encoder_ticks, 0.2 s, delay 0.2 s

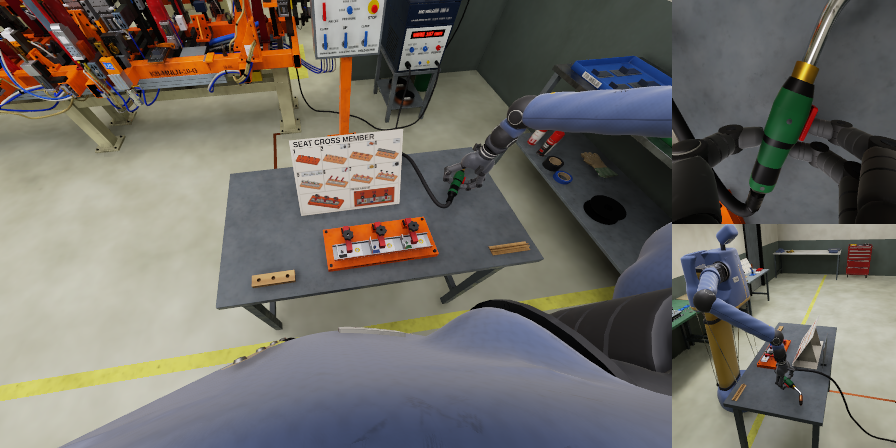R joints 93 65 -126 86 -49 9 -137, 731 -617 54, 9 15 -98, -34 -92 -17, 37, tips 0 -34 160, 15 35 163, -15 16 160. Torso joints 861. Base. Head -8 58. Camera 126 -20 841, 52 -7 -85, -14 -99 -1
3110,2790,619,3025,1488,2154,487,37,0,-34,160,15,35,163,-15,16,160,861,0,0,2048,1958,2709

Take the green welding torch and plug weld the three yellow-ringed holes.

3101,2859,632,2996,1563,2362,263,22,0,-20,153,15,25,159,-15,4,154,861,0,0,2048,1958,2708
